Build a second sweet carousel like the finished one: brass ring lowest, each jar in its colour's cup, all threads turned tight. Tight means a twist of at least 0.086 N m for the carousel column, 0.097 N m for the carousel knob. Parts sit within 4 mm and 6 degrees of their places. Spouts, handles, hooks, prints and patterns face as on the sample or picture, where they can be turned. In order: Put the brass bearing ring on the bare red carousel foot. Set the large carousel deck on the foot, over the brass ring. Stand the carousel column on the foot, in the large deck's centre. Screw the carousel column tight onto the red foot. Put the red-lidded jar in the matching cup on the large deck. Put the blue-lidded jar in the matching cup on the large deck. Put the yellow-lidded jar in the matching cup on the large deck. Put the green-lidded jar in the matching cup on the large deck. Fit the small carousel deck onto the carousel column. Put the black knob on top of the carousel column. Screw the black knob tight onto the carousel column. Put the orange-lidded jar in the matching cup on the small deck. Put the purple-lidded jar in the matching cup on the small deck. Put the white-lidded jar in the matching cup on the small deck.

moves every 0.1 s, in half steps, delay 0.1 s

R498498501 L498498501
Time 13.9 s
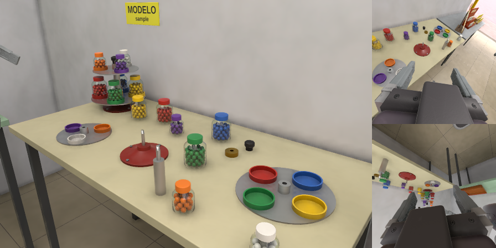C522 R397553382497573568402513482094e388442346 L370540474586550488492490401094e315443473

B503499500
B510498500
R502500499 B521496500
L505502502 B532493499
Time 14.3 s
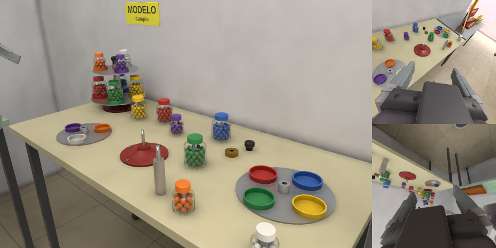C522 R399552382498573569403514482094e389442347 L371540474586550488492490401094e317443474

B542491499
B550490499
B557488499
B562487499
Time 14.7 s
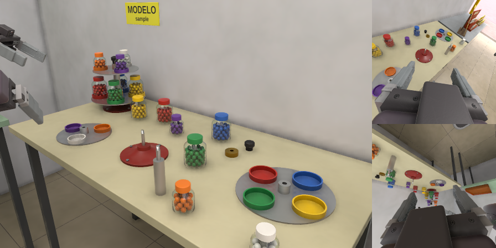C522 R417553390498573568402513483094e405443353 L390540482586550488492490401094e332443480

B566486499
B568486499
B568486498
B567486498
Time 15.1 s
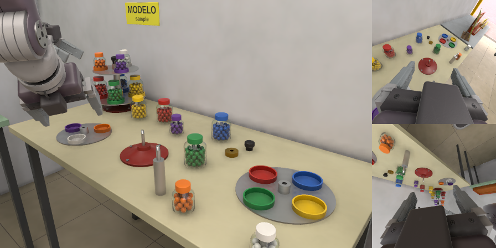C522 R443553400498573569402513483094e430442363 L416540493586550488492490401094e358443491

B563487499
B557488499
B550490499
B542491499
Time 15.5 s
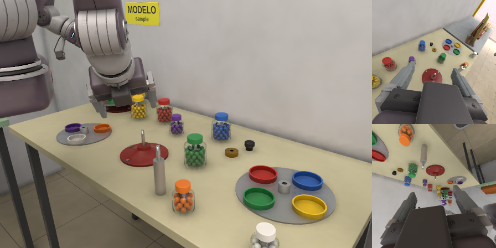C522 R468553410498573568402513483094e455442373 L442541503585551487491490401094e383443501

B533493500
B522495500
B512498500
hold
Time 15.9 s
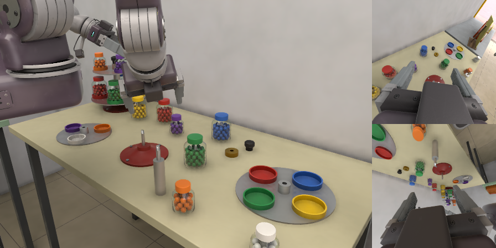C522 R480553415498573568402513483094e468442379 L454541507585551487491490401094e397443507

hold
hold
hold
hold
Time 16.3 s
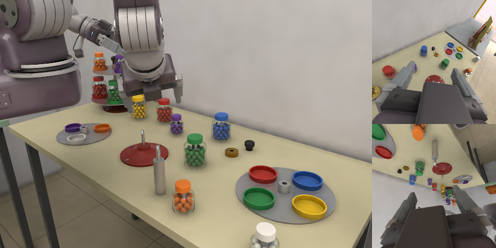C522 R479553415498573569402513483094e469442379 L452540507586550487491490401094e398443508

hold
hold
hold
hold
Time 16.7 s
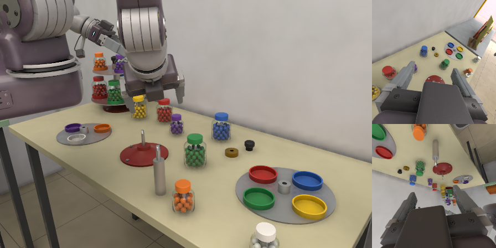C522 R480553415498573568402513483094e469442380 L453541508585550487491490401094e398443508

R497504499 L497504499
R500518500e502520499 L500518500e501520502
R500536500e502536499 L500536500e501536502
R498546501e502546499 L500546500e501546502
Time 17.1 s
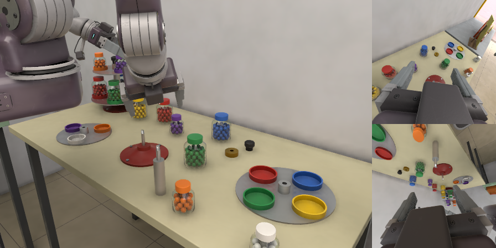C522 R480556415498573569402513483094e470444379 L453543507586550487491490401094e399444508

R498546501e502546499 L498546501e501546502
R498538501e496540502 L498538501e498540496
R497524499e491526504 L498524501e494526492
R497508499 L497508499
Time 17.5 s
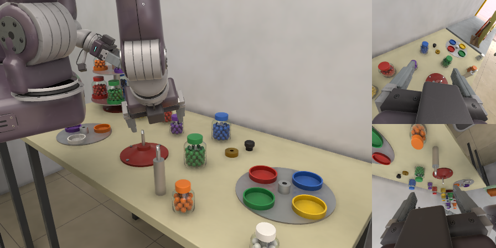C522 R480565415498573568402513483094e470454379 L453552508586550487491490401094e399454508

hold
hold
hold
hold
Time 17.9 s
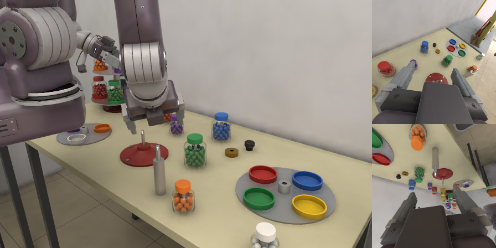C522 R479565415498573568402513483094e469455380 L453553507586550487491490401094e398455507

L501500502
L506508513504500503500
L519520531511500508500
L536536554519500513500
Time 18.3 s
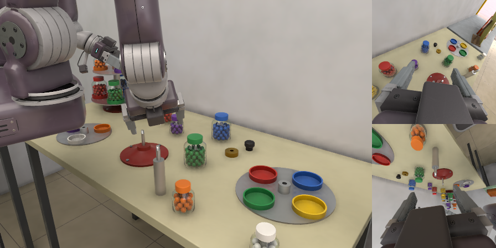C522 R479565415498573569402513483094e469455380 L454554509585552488491492401094e399456508

L553546572526498519500
L574552587531496523500
L596554592534494526500
L616552583533490529500
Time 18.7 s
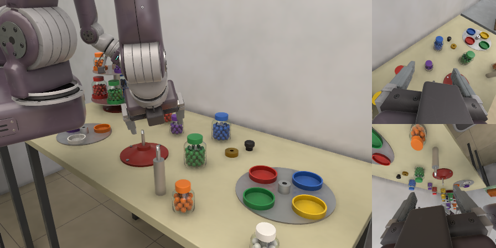C522 R479565415498573568402513483094e469455380 L467565525577564499491509401094e407460510

L632546565531488528500
L643540533525490526500
L647534493518490525500
L643532451510492522500
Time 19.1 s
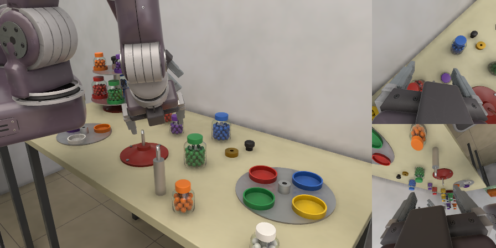C522 R480565415498573568402513483094e469455380 L495575536562577517494527404094e425470508

L632530410500494520500
L615528378493498519500e573562429
Re502500499 L594526357487504519500e558562426
Re504500498 L572522347483508517500e545560431
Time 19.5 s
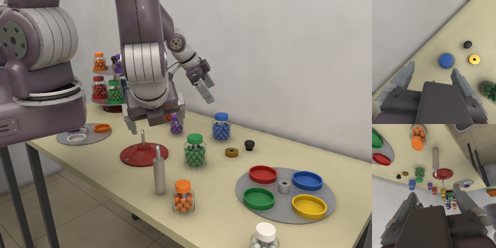C522 R480565415498573568402513483094e469455380 L522582517549585518492525403094e443483495

Re505500497 L552518352482510513500e532552436
Re505500497 L531512373483510510500e522540448
L519508403486508509500
L508504441
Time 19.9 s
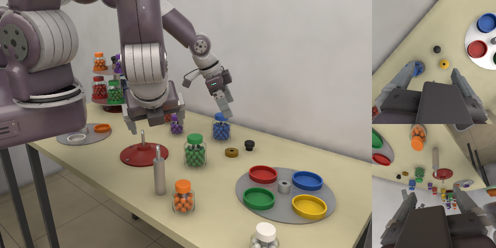C522 R480565415498573569402513484094e470455379 L532586489541591506485513402094e450494482

L502500475496502500500
L497496495497502499500
hold
hold
